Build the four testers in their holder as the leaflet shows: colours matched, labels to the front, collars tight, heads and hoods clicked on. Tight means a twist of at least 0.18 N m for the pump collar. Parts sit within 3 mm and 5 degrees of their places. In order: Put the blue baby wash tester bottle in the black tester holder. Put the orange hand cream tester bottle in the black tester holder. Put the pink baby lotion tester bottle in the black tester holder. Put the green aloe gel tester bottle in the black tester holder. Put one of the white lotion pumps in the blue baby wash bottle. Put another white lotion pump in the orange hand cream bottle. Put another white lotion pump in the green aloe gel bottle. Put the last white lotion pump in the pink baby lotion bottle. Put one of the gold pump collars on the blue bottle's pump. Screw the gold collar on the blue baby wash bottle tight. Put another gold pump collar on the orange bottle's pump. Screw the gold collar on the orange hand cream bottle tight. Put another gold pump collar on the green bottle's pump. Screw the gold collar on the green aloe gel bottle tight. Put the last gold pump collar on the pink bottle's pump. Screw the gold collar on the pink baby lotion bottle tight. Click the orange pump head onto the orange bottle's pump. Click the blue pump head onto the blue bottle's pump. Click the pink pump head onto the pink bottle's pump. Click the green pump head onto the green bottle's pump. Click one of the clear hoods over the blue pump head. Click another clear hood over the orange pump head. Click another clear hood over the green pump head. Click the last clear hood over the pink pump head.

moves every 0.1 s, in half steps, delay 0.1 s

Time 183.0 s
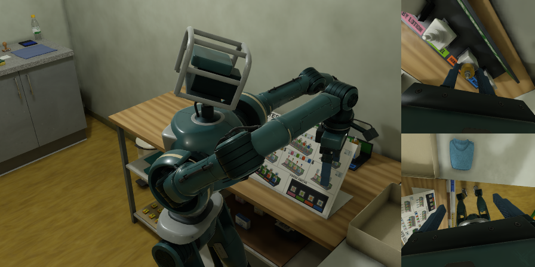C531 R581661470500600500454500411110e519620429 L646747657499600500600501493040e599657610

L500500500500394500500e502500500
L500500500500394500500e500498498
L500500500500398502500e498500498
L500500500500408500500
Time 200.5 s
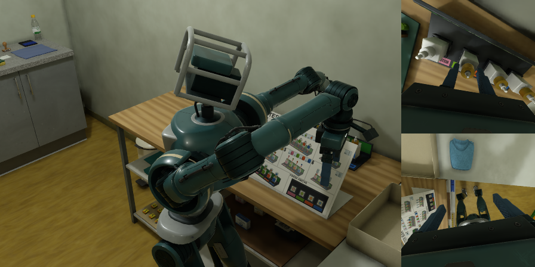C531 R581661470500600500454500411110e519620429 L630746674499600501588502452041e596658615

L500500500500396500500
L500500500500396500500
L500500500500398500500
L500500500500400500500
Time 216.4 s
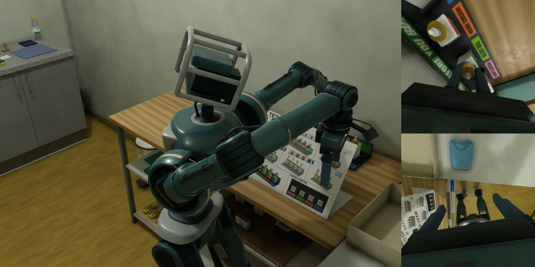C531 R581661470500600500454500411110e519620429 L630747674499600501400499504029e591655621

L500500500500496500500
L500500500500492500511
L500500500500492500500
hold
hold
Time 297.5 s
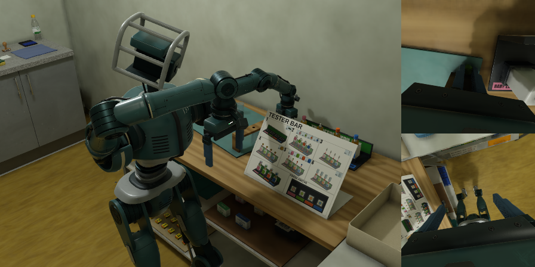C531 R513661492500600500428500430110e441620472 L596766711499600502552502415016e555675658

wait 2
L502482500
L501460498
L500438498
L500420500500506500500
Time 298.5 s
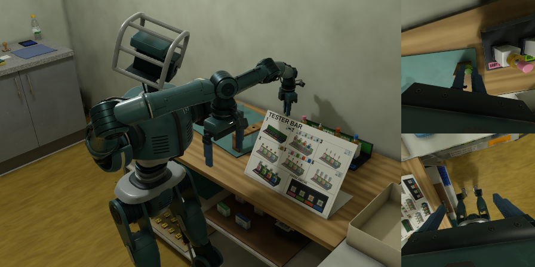C531 R513661492500600500428500430110e441620472 L597741710500600502520502402016e562660649

L501442496500586502500
L502446493500576500500
L502454491500560500500
L505464488500544502500
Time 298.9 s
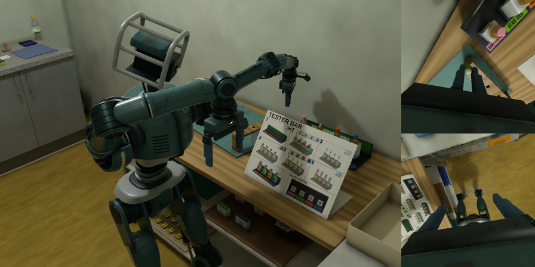C531 R513661492500600500428500430110e441619472 L597729709500600502460502408016e563652645

L504482493500524502500
hold
hold
hold
hold
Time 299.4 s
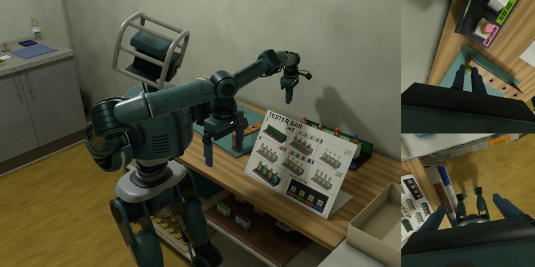C531 R513661492500600500428500430110e441619472 L598725708499600502447501415016e563649643

B504500500
B515500500
B530500500
B543500501
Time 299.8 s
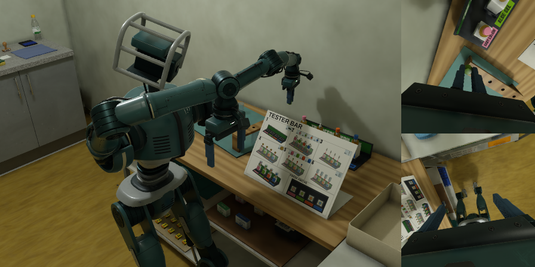C531 R515661489501600500428500430110e443619470 L600725705499600502447501415016e565649642

B553500501
B557500501
B557500501
B552500501
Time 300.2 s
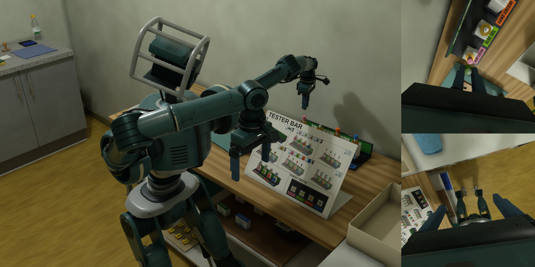C531 R532661472500600500428500430110e458619455 L616725689499600502447501415016e580649627

B542500501
B530500501
B514500500
hold
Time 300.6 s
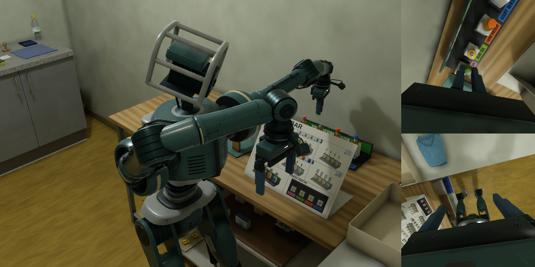C531 R544662461500600500429500430110e471619441 L628725677499600502448501415016e593649613

hold
hold
hold
hold
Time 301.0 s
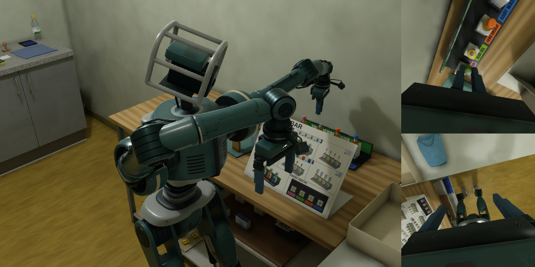C531 R543661461500600500429500430110e472619441 L627725677499600502448501415016e593649613

hold
hold
hold
L503504495500516500500
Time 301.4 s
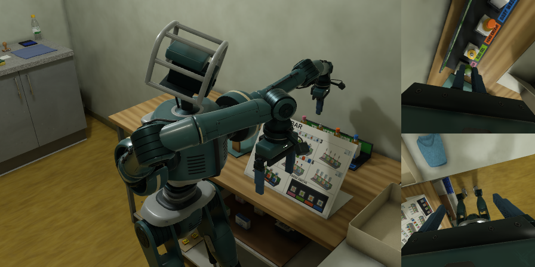C531 R544661461500600500429500430110e472619441 L628725677499600502448501415016e593649613

L506508492500534500500
L508510490500554500500
L508512490500568500500
L508514490500576500500
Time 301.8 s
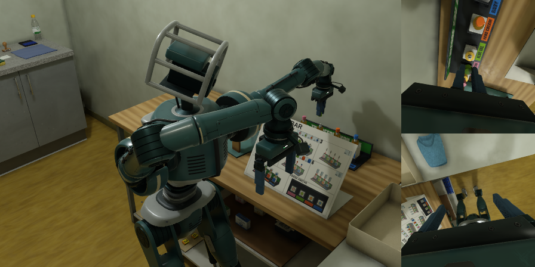C531 R544661461500600500429500430110e472619441 L629727675499600502424501435016e593649612

L506518492500580500500e502506501
L503518495500576500500e503508503
L501516498500566500500e500506502
L501514498500550500500e497504507
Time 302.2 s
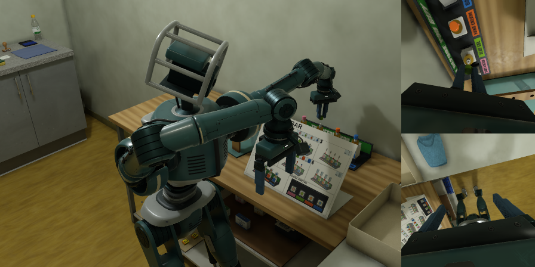C531 R544661461500600500429500430110e472619441 L630731674499600502401500486016e593649613

L500512498500534500500
L500508500500518500500
L500502500
hold
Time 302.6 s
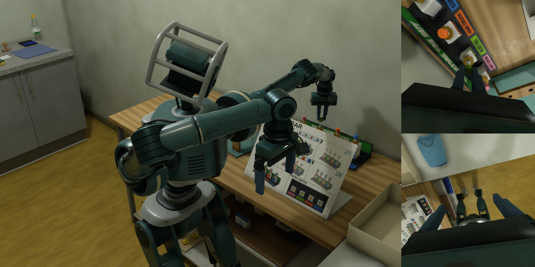C531 R544661461500600500429500430110e472620441 L630733674499600502400499508016e592650614

hold
L500500500
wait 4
L499500502
hold
hold
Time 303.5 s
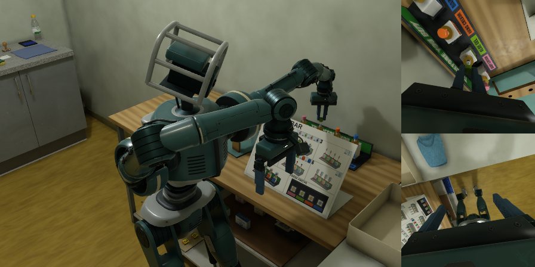C531 R544661461500600500429500430110e472620441 L630733674499600502400499508016e592650614

hold
L500506500498506500500
L498512499498510500500
L498518499500508500500
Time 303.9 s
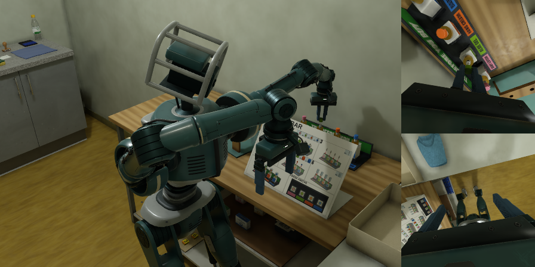C531 R544661461500600500429500430110e472620441 L630734674499600501401499511016e592651614

L500518500
L500518500
L500516500
L500522500
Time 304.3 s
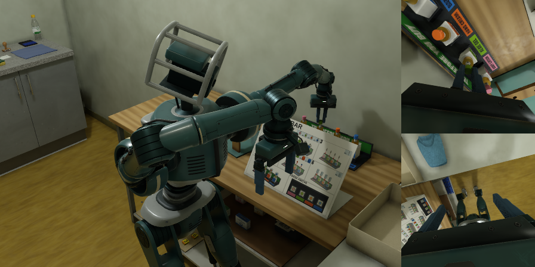C531 R543661460500600500429500430110e472619441 L630736674499600502401499514016e592652615

L500526500
L500530500
L498532500
hold
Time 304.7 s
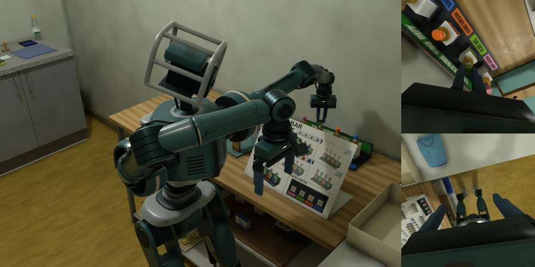C531 R543661460501600500429501430110e472619441 L630736674500600502401499514016e592652615

hold
L500524500
L500518500
L500512500
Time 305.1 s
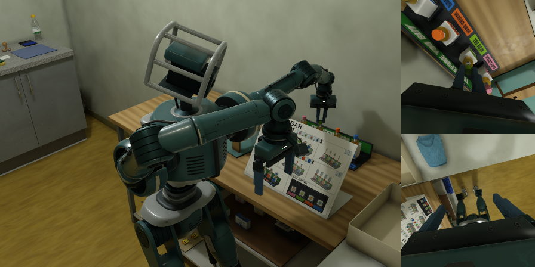C531 R543662460501600500429500430110e472620441 L630736674500600502401499514016e592652615

L500508500
hold
hold
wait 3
L500494498
